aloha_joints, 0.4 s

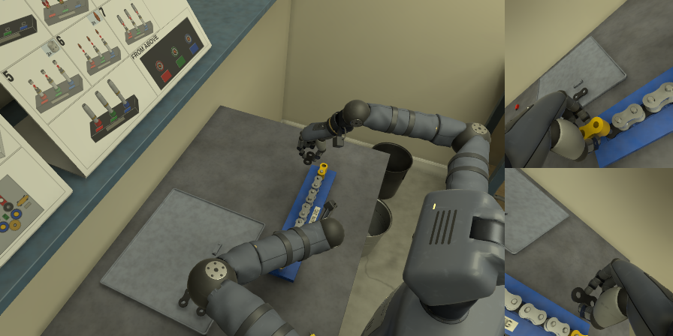R joints 87 79 -79 111 82 -62 18, 520 -359 164, 0 0 -100, 96 27 0, 7, tips 15 31 124, 15 63 125, 6 45 62, -10 43 56, -22 42 51. L joints 95 -1 -103 111 61 -99 129, 407 -75 71, -1 -1 -100, -96 -27 1, 8, tips 16 -30 124, 16 -61 125, 7 -45 63, -10 -43 56, -22 -42 51. Torso joints 678. Base. Camera 121 435 1056, 42 -53 -74, -78 -62 1
[1.652, -0.022, -1.797, 1.945, 1.066, -1.733, 2.256, 0.08, 0.016, -0.030, 0.124, 0.016, -0.061, 0.125, 0.007, -0.045, 0.063, -0.010, -0.043, 0.056, -0.022, -0.042, 0.051, 1.518, 1.382, -1.383, 1.931, 1.423, -1.082, 0.314, 0.08, 0.015, 0.031, 0.124, 0.015, 0.063, 0.125, 0.006, 0.045, 0.062, -0.010, 0.043, 0.056, -0.022, 0.042, 0.051, 0.678, 0.000, 0.000, 0.000]

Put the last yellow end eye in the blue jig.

[1.629, -0.023, -1.825, 1.940, 1.033, -1.715, 2.258, 0.00, 0.017, -0.040, 0.121, 0.017, -0.052, 0.122, 0.007, -0.045, 0.063, -0.011, -0.042, 0.056, -0.022, -0.042, 0.051, 1.518, 1.383, -1.383, 1.931, 1.423, -1.083, 0.315, 0.00, 0.016, 0.040, 0.121, 0.016, 0.054, 0.123, 0.006, 0.045, 0.062, -0.010, 0.042, 0.056, -0.022, 0.042, 0.050, 0.679, 0.000, 0.000, 0.000]
